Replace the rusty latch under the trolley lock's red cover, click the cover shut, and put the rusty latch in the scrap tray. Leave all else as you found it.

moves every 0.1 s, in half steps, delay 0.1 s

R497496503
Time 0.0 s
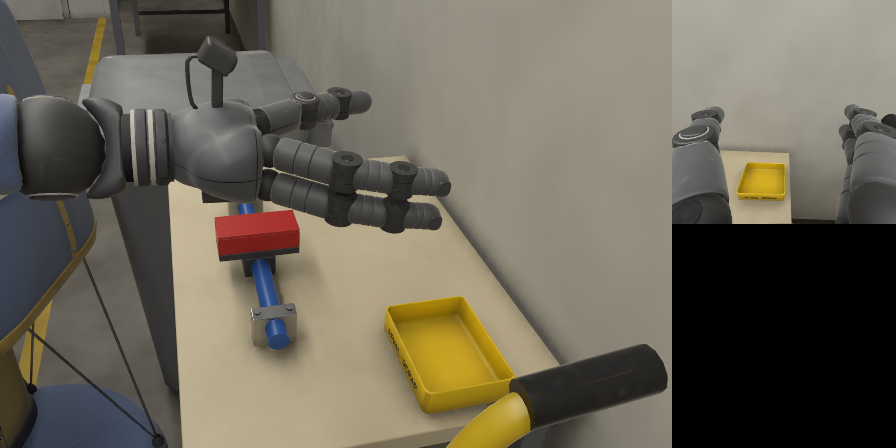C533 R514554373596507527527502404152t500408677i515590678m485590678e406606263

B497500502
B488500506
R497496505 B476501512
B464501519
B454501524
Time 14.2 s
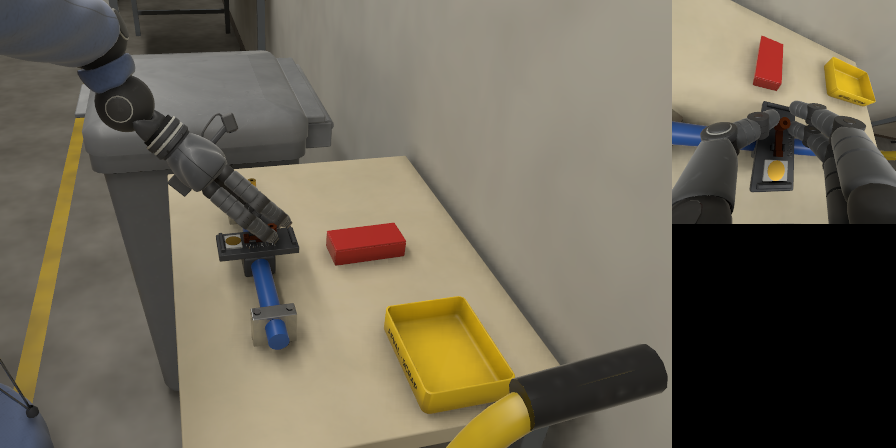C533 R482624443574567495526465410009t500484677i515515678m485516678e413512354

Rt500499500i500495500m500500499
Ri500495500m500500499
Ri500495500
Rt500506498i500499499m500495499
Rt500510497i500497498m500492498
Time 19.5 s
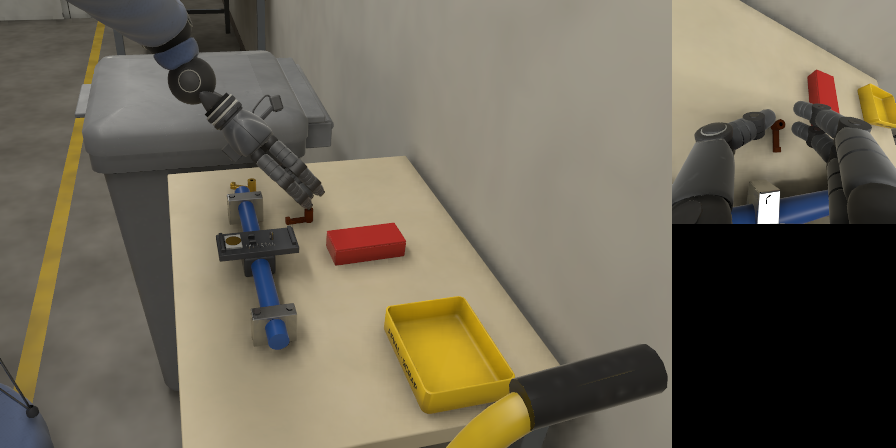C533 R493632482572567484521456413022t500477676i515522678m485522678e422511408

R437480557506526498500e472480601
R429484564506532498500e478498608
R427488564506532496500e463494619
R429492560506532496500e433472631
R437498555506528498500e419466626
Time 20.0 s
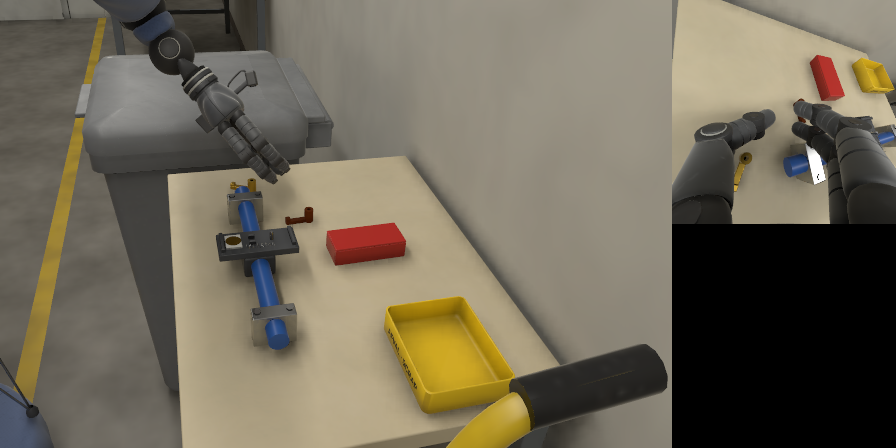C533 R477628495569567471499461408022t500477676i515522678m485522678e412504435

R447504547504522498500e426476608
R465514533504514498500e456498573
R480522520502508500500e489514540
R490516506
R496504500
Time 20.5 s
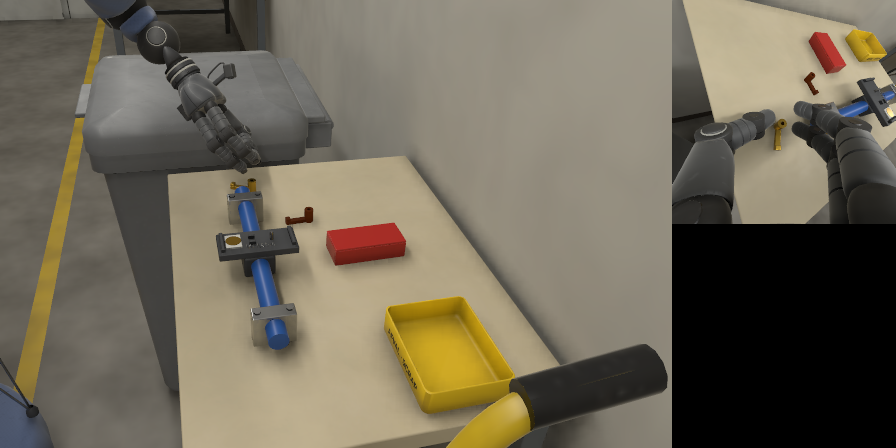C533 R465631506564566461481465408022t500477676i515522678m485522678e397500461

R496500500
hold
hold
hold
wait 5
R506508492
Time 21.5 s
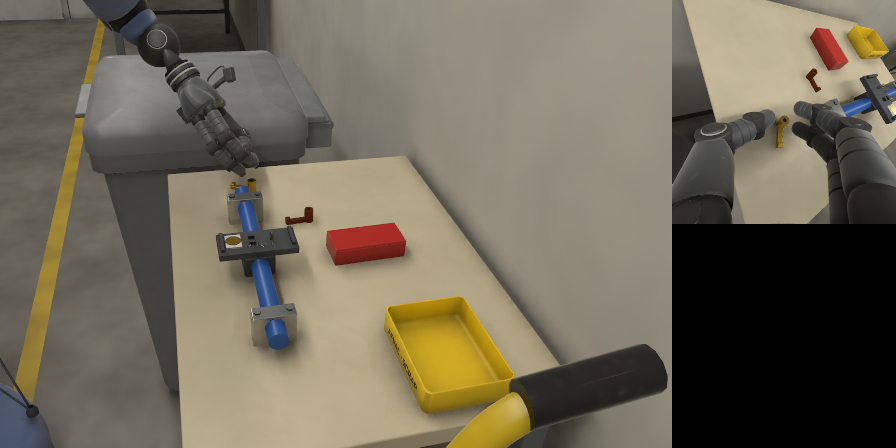C533 R465632506564567461482465408022t500477676i515522678m485522678e397500461

R510520486
R510524486
R506520490t500504500i500496500m500496500
R504516492t500505500m500495500
R502514492i500496500m500495500
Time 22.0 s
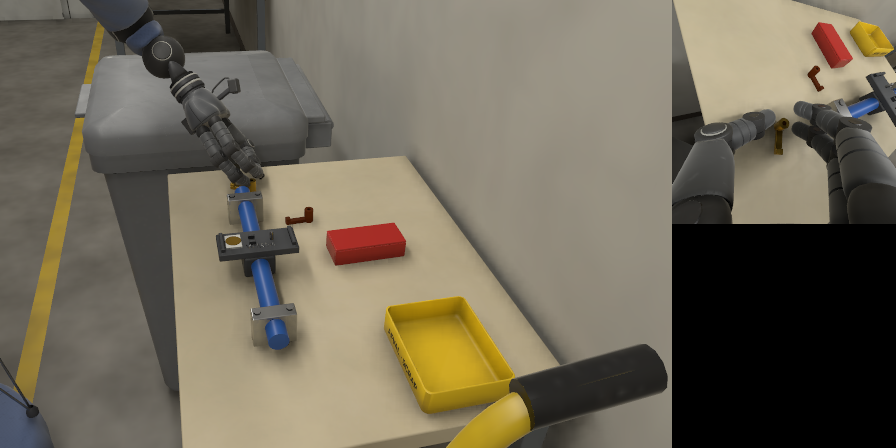C533 R467637503564567461482465408019t500479676i515520678m485520678e400504460

Rt500505500i500496500m500495500
Rt500505500i500496500m500495500
Rt500505500i500496500m500495500
R498498500t500499500i500495500m500500499
Rm500500499
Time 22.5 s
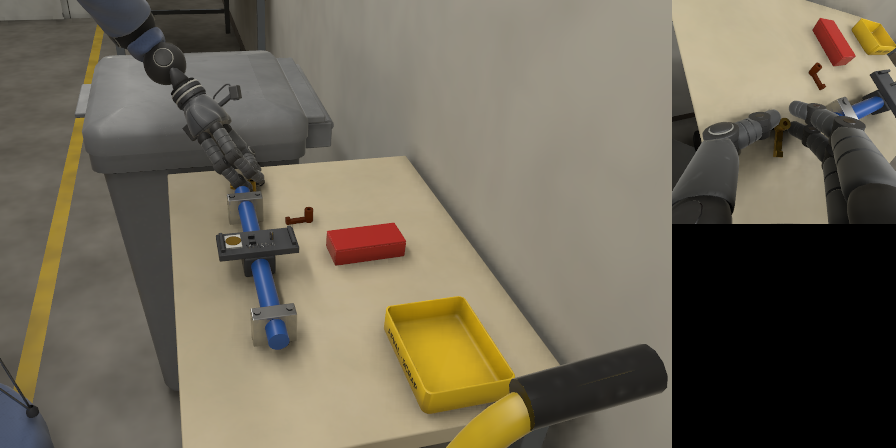C533 R468639502564567461482465408008t500485677i515515678m485516679e401504460

Ri500495500
Ri500495500
Ri500495500
Rt500504499i500499499m500497499
Rt500508497i500497498m500494498
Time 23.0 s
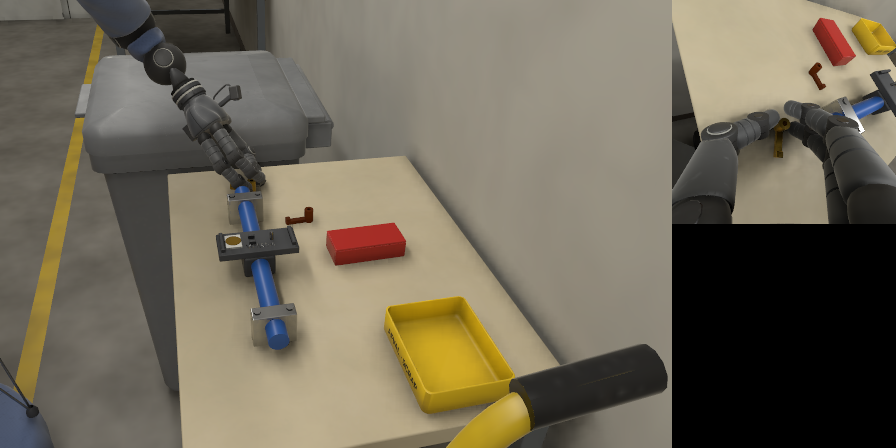C533 R468639502564567461482465408007t500483677i515508678m485516678e401504460

Rt500511496i500496497m500492497
Rm500492497
Rt500507497m500491497
hold
Rt500506498
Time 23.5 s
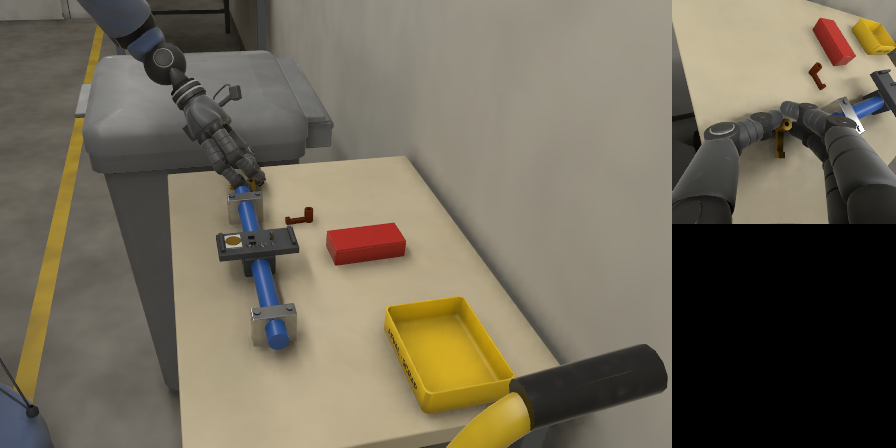C533 R468639502564567461482465408000t500487675i515504675m485516678e401504460

hold
hold
R498480500
R498460496500498500500
R500442484500494502500
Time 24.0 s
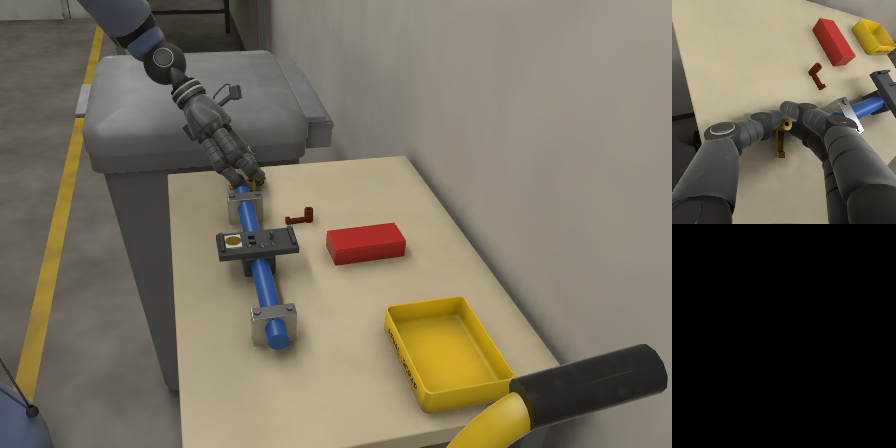C533 R468638502564567461482465408000t500487676i515504675m485516678e401503459

R505432468498490502500i500499500m500489496e485450442
R511436444498484502500e488444418
R516446424496478504500e494446394
R520462406496476504500e505456376
R524474396496474504500e509466366
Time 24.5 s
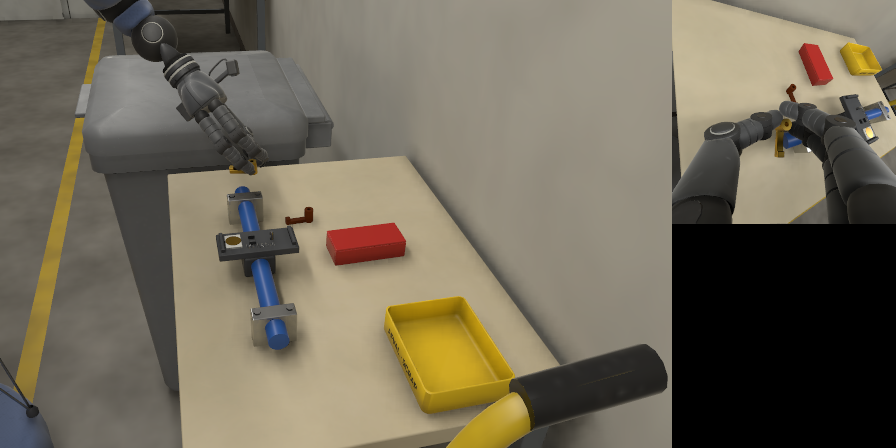C533 R471621488567567470496462408000t500487676i515503675m485516678e397487433

R524482392496474504500e507474358
R522486394496474504500e505484354
R522486396496474504500e501492350
R522488400496476504500
R520492410496480504500
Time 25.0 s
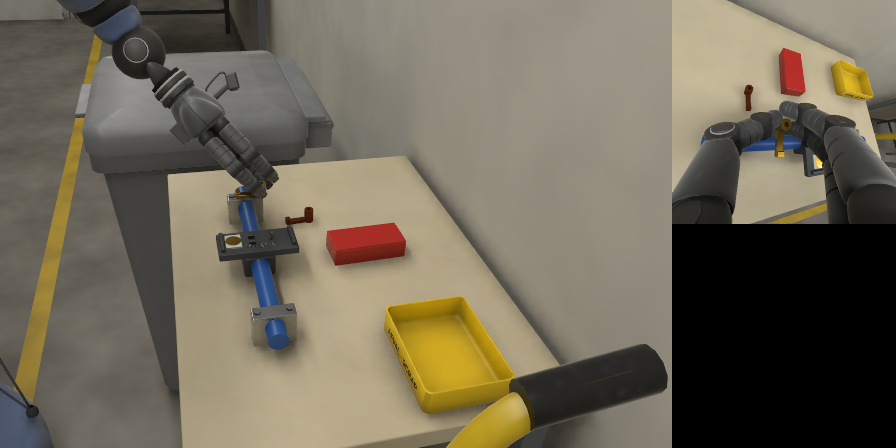C533 R477618462570569483518459410000t500487676i515503675m485516678e397482402

R516498426496486502500
R511502448498492500500e512528412
R507506466e526542427
R502506482e527540449
R500502496e521530472
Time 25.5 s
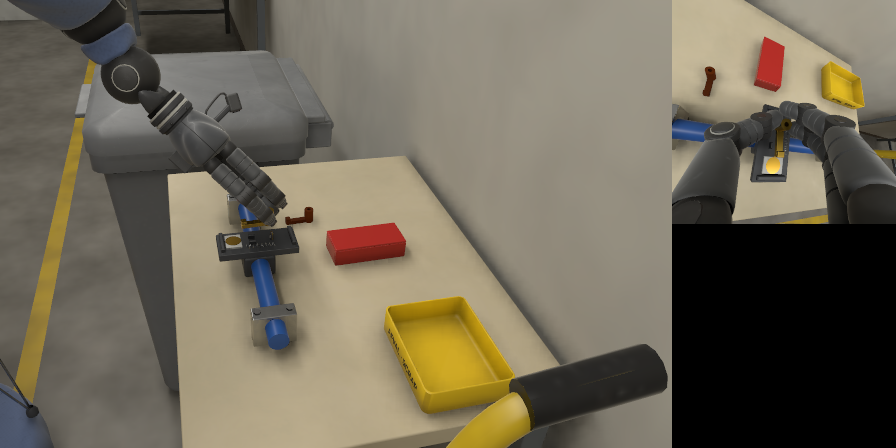C533 R482619444571570490529458414000t500487676i515503675m485516678e400489371

Re514518486
hold
hold
hold
hold
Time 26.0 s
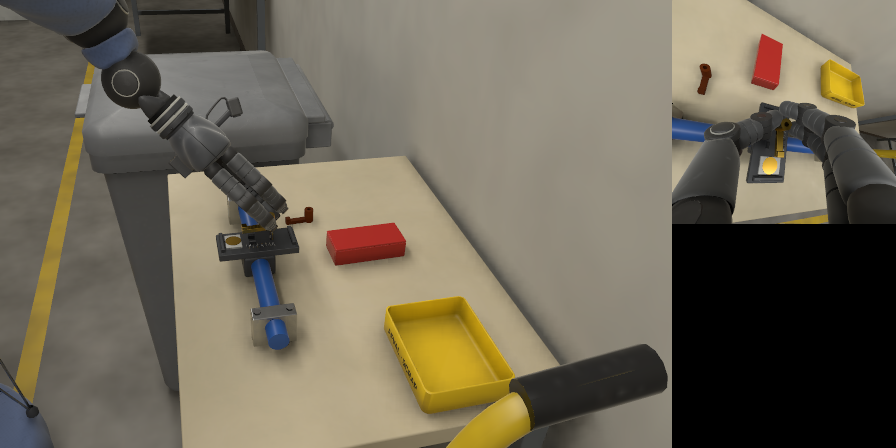C533 R482619443571570490529458414000t500487676i515503675m485516678e401491370

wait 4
R498496504
hold
hold
hold
R498498502498504502500
R502502502498510502500e518514514
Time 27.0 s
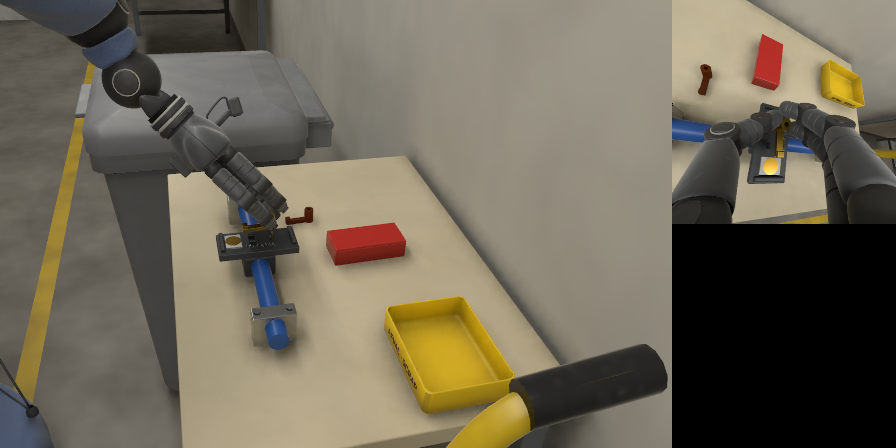C533 R482619444571570490529458414000t500487676i515503675m485516678e401491370

R502504504498512502500e526524509
R500506500e526528497
R498504500e518522490
R498504500
R498506504
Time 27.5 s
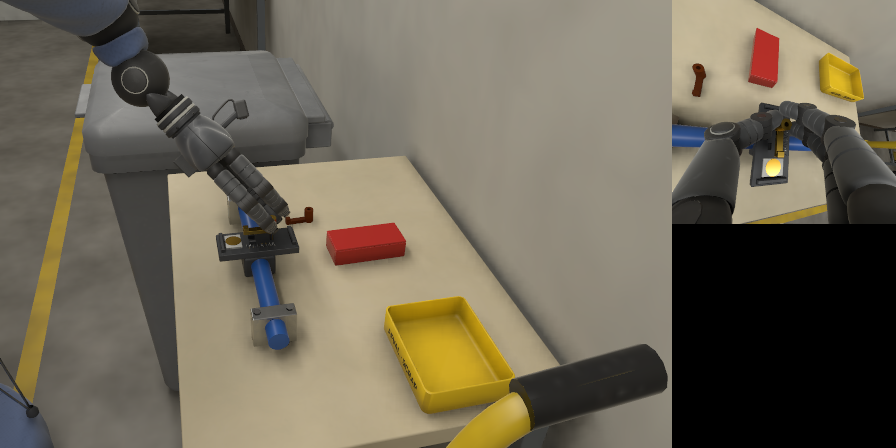C533 R483621444569571485524457413000t500487676i515503675m485516678e406495372

R498506504m500488495
R498506502
R496506500
R496506500
R498504502
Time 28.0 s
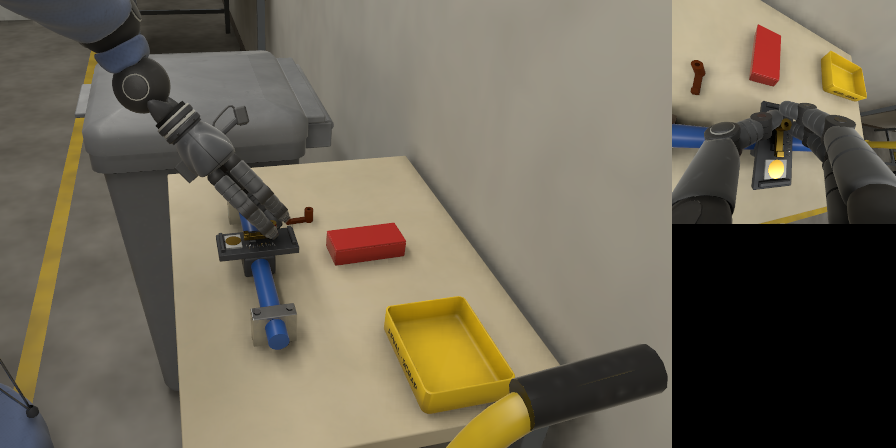C533 R482623444569571484524457413000t500487676i515503675m485516678e407497373

R498502502
hold
hold
Rt500504499m500491497
R498496502t500501499m500497499
R498494502t500499500i500501500m500501500
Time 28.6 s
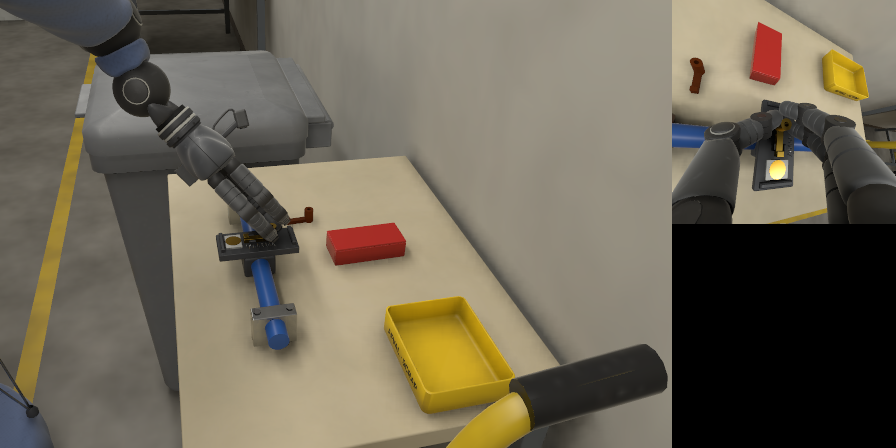C533 R483624444569571485524457413000t500487676i515503675m485516678e408497373

Rt500498500i500503500m500502500
R498494502t500497500i500504500m500503500
Rt500496500i500505501m500504500
Rt500495500i500512502m500505500
Rt500496500i500512502m500503500
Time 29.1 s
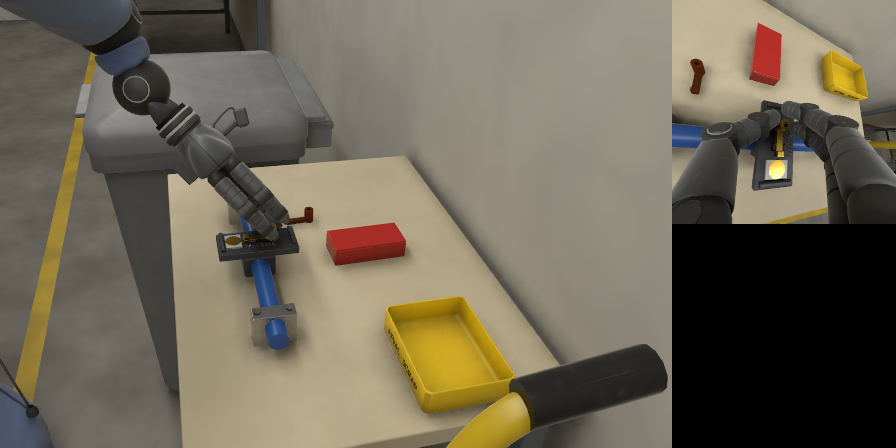C533 R483624444569571485524457413009t500482676i515507675m485520678e407497373

Ri500510502m500499500
Rm500499500
Rt500499500i500503501m500499500
hold
R498494502t500495500i500505500m500504500
R498482502t500487500i500513500m500512500
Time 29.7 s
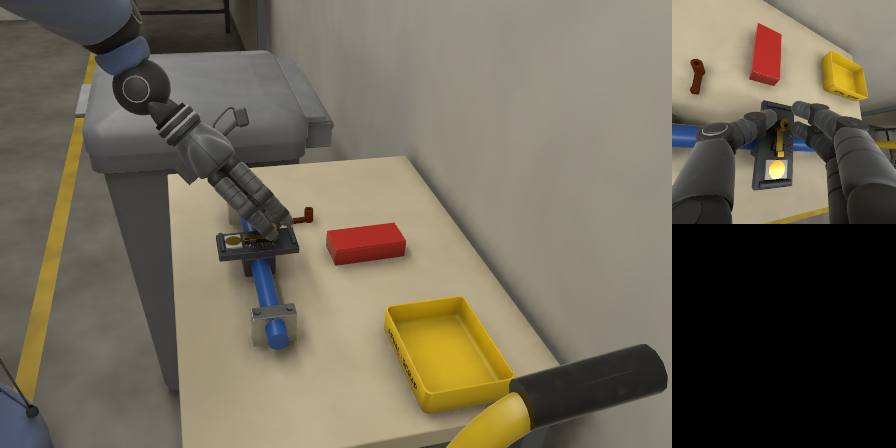C533 R483624444569571484524457413019t500478676i515520678m485521678e407497373

R498472502t500480500i500521500m500520500
R508474504502500500500t500479500i500522500m500521500
R522484510506500500500
R542496517512498502500
R556504521518498502500e535566435
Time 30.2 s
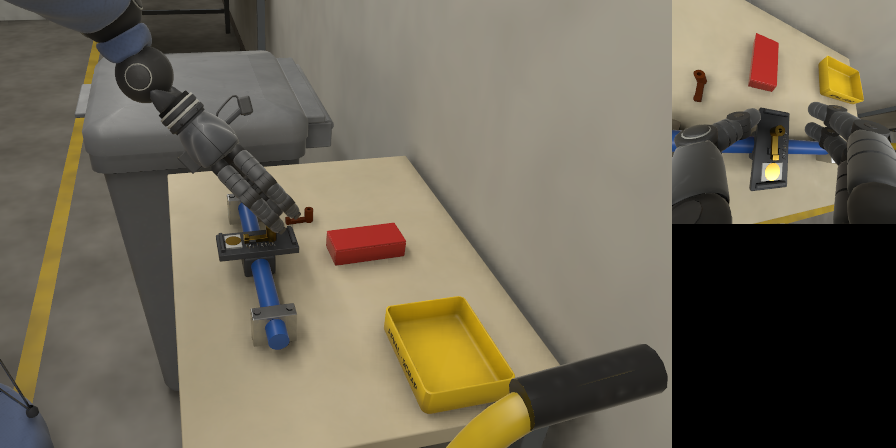C533 R485619445569571486524459412065t500455676i515543678m485543678e406496370

R570510522526498503500e542586419
R580518524532498503500e534584421
R579518528534496503500e526576431
R575518528534496503500e523574438
R564518523528496503500e519566450
